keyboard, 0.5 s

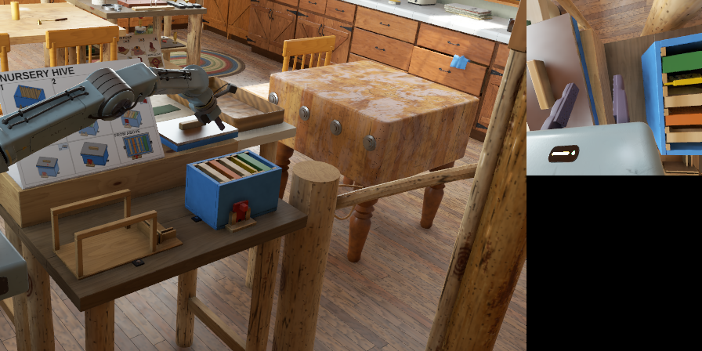R -66 649 1679, 45 79 42, 68 0 -73, 55. Base. Camera 852, 4 43 90, 99 -10 0

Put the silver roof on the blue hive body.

B 0 47 0.0
